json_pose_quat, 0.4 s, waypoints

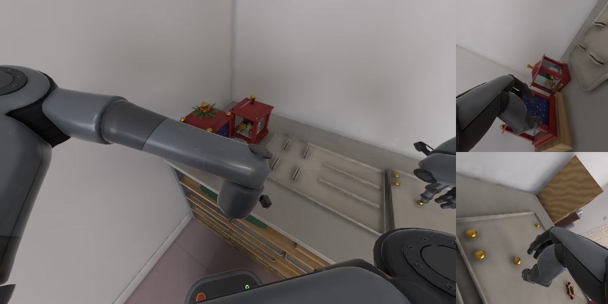R 228 -711 52, -13 5 -99, -34 -94 -1, 32, tips 17 22 124, 26 71 125, 6 71 124, -13 40 67. L 457 -86 146, 61 21 -76, -74 48 -46, 17, tips 17 -23 124, 25 -69 125, 6 -44 75, -13 -40 67. Base. Camera 129 -15 516, 68 -13 -72, -18 -98 0
{"right": {"position": [0.228, -0.711, 0.052], "rotation": [0.016, -0.983, 0.171, 0.070], "gripper": 0.032, "thumb": [0.017, 0.022, 0.124], "index": [0.026, 0.071, 0.125], "middle": [0.006, 0.071, 0.124], "ring": [-0.013, 0.040, 0.067]}, "left": {"position": [0.457, -0.086, 0.146], "rotation": [0.336, -0.501, 0.793, -0.079], "gripper": 0.017, "thumb": [0.017, -0.023, 0.124], "index": [0.025, -0.069, 0.125], "middle": [0.006, -0.044, 0.075], "ring": [-0.013, -0.040, 0.067]}, "base": [0.000, 0.000, 0.000]}

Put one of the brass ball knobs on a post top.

{"right": {"position": [0.240, -0.716, 0.034], "rotation": [0.016, -0.982, 0.175, 0.070], "ring": [-0.013, 0.041, 0.067]}, "left": {"position": [0.457, -0.085, 0.146], "thumb": [0.017, -0.023, 0.123], "ring": [-0.013, -0.040, 0.066]}}
